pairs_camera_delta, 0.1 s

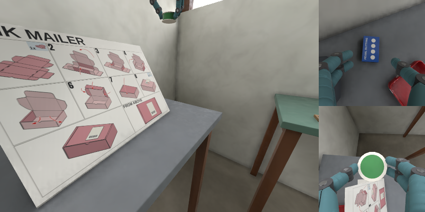R 35 -348 432, 25 60 76, 83 26 -48, 49, tips 0 -33 145, 12 33 147, -12 33 147. L -491 -53 448, -14 59 79, 93 -19 31, 72, tips 0 45 145, 12 -43 147, -12 -44 147. Base. Camera 202, 0 -93 -36

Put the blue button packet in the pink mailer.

R: position x=+0 y=+0 z=+0 grip=-14 thumb thumb_x=+0 thumb_y=+11 thumb_z=-2 index index_x=+0 index_y=-9 index_z=-1 middle middle_x=+0 middle_y=-9 middle_z=-2 | L: position x=-8 y=+26 z=+28 rotation rx=-0.1 ry=-0.1 rz=+0.3 grip=+1 thumb thumb_x=+0 thumb_y=+0 thumb_z=+0 index index_x=+0 index_y=+0 index_z=+0 middle middle_x=+0 middle_y=+0 middle_z=+0 | base forward=+0 left=+0 turn_left=+0.0
